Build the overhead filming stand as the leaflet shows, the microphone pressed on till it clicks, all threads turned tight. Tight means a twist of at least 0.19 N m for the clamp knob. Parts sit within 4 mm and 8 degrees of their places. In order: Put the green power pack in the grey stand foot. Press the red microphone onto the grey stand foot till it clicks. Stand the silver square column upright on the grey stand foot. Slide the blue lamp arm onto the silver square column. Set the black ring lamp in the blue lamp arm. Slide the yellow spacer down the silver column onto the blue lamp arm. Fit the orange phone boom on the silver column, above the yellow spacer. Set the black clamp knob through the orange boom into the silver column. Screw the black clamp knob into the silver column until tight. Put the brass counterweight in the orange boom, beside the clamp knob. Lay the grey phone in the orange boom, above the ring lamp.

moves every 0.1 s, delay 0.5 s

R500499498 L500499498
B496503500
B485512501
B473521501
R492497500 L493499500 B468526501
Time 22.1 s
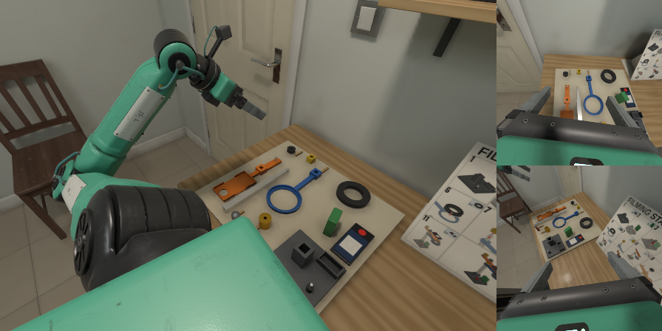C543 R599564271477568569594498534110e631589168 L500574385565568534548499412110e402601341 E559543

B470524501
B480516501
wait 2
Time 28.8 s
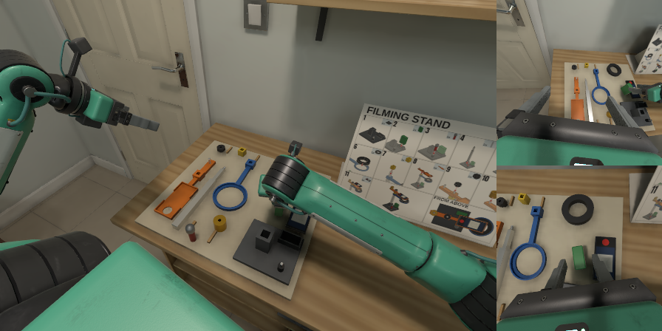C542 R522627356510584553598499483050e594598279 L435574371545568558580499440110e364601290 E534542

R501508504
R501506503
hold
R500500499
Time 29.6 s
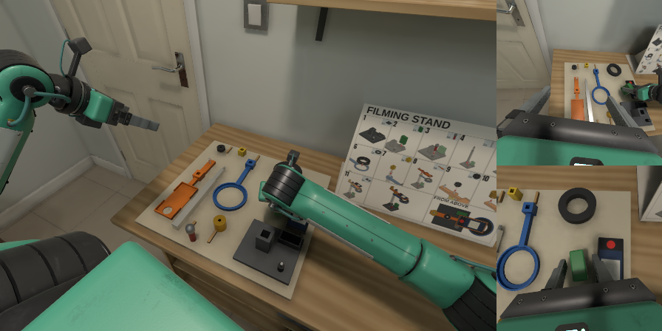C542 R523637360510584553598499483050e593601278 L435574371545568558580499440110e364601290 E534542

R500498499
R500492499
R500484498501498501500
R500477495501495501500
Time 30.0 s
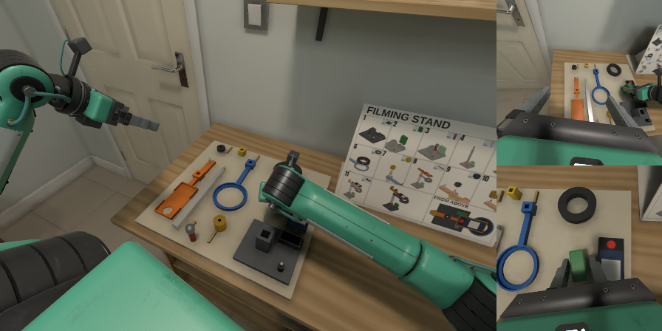C542 R523637360510584553598499483027e593601278 L435574371545568558580499440110e364601290 E534542

R501476492501491501500
R502482490501487501500
R502489488501484502500
R501493487502482503500
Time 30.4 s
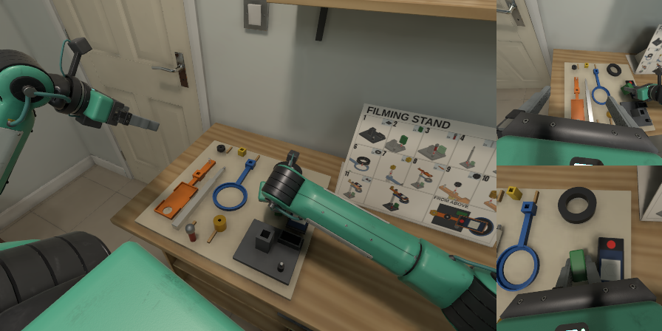C542 R523637360510584553598499483024e593601278 L435574371545568558580499440110e364601290 E534542

R501494487502482503500
R501495487501482502500
R501495486501482502500
R501495486501482503500
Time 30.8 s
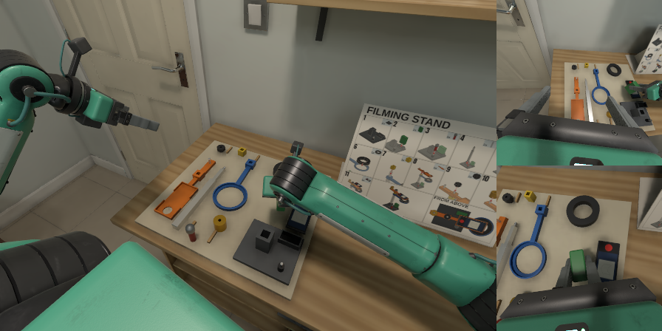C542 R523628358502584555600500495024e598598277 L435574371545568558580499440110e364601290 E534542

R502495485500482503500
R501494485500482503500
R501494486501483502500
R502495486500483502500
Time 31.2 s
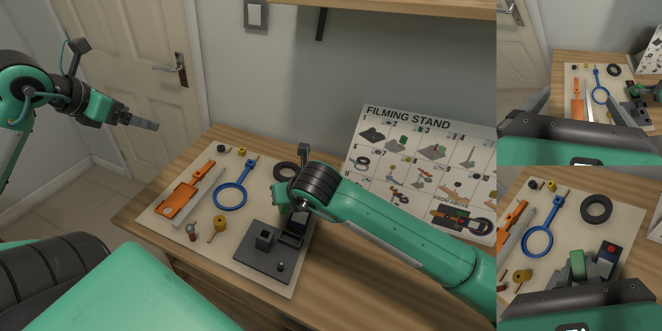C542 R523626353485582555598504521024e607597272 L435574371545568558580499440110e364601290 E534542

R502495485500482503500
R502494484500482503500
R502495484500482503500
R502494484499482502500
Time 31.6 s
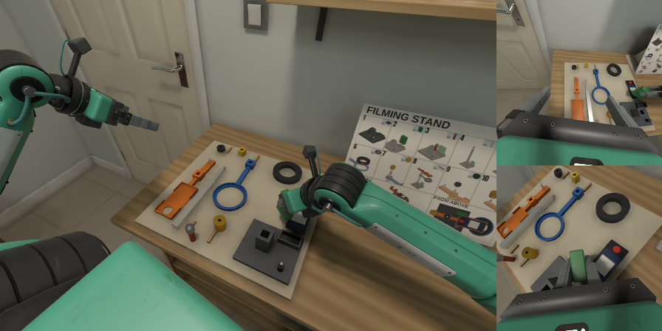C542 R524624347468581549588507546024e615597266 L435574371545568558580499440110e364601290 E534542

R502495485499483502500
R502495486499484502500
R502498487499486502500
R502503489499489501500
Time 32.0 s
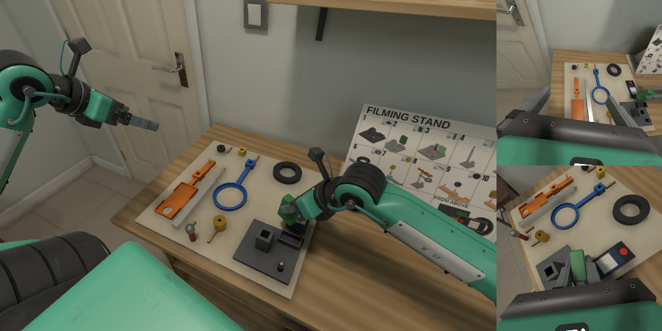C542 R524623341453580538573510567024e620596262 L435574371545568558580499440110e364601290 E534542

R502508491500492501500
R501510495500495501500
R501509497
R500505499
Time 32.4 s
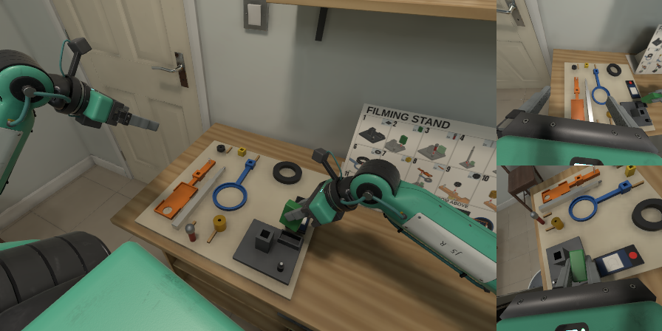C542 R525621335443578524554514583024e623595260 L435574371545568558580499440110e364601290 E534542

hold
hold
R501499498
hold
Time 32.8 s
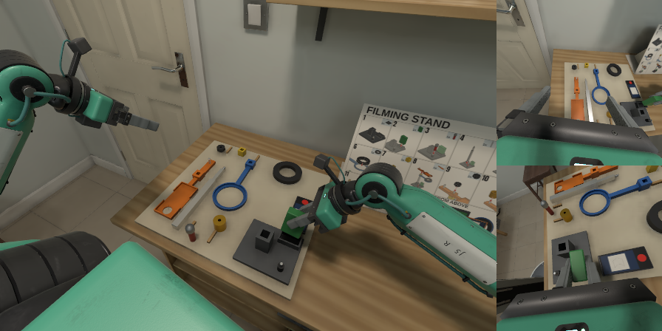C542 R526624332439577516542515589024e623597258 L435574371545568558580499440110e364601290 E534542

hold
hold
R500503498
R500507497
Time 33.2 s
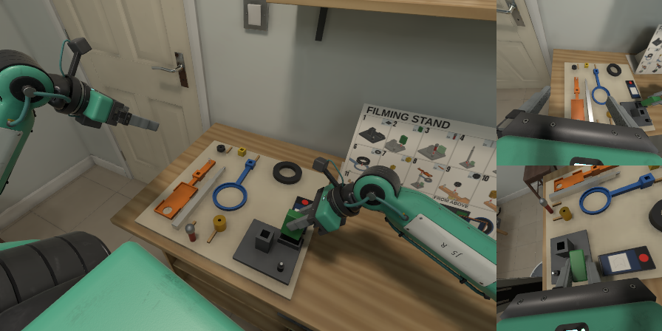C542 R526626332439577515542515589024e623598258 L435574371545568558580499440110e364601290 E534542

R500509497
R500508498
R502504500500499499500
R505501501
R504500500
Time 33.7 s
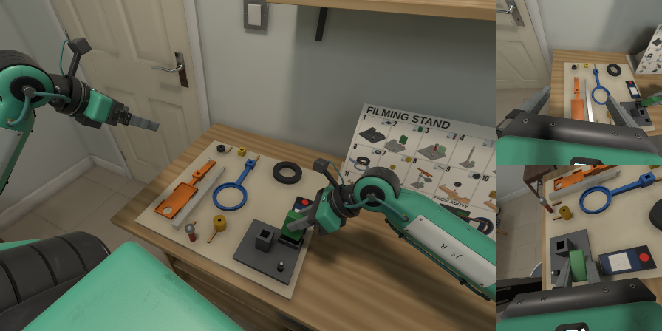C542 R526627332439578515542515589024e623598257 L435574371545568558580499440110e364601290 E534542

R502503499501501498500
R499507498504501494500
R497509497507500490500
R497509496507500489500
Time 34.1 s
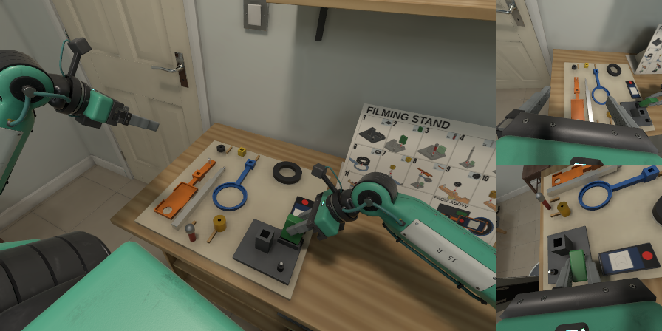C542 R526630332439578515541515590024e623600257 L435574371545568558580499440110e364601290 E534542

R497508497505500491500
R498505497
R499500498501500499500
hold
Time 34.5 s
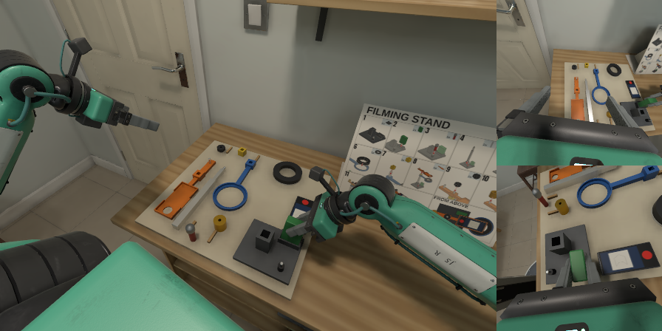C542 R526632332443580518543510590024e623600257 L435574371545568558580499440110e364601290 E534542

hold
R500500498500499500512
hold
hold
